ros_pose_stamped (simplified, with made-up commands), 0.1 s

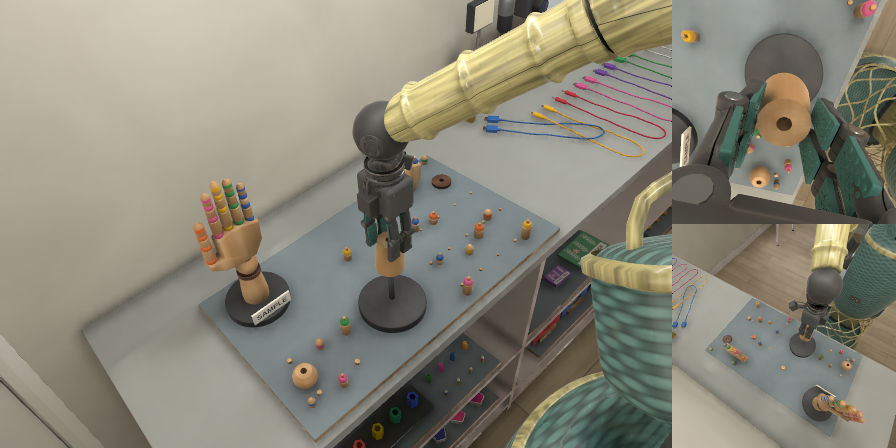R 580 -77 201, 0 0 -100, -99 -12 0, 42. Camera 26 308 892, 64 -33 -69, -54 -83 -11
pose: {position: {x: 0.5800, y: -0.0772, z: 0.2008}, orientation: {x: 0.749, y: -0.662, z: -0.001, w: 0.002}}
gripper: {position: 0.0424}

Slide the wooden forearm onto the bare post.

pose: {position: {x: 0.5801, y: -0.0774, z: 0.1584}, orientation: {x: 0.749, y: -0.662, z: -0.001, w: 0.001}}
gripper: {position: 0.0327}
